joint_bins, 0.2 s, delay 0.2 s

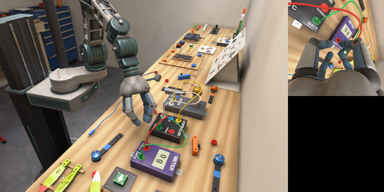R joints -39 77 9 116 6 23 59, 532 -212 122, 34 -40 -85, -27 -91 32, 33, tips 0 -26 158, 26 0 157, 0 26 158, -26 0 157. Torso joints 576. Base. Camera 677 -719 570, -22 81 -55, 96 26 1

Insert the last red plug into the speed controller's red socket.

133 117 130 115 111 172 158 55 128 128 128 128 128 128 128 128 128 128 128 128 128 128 128 128
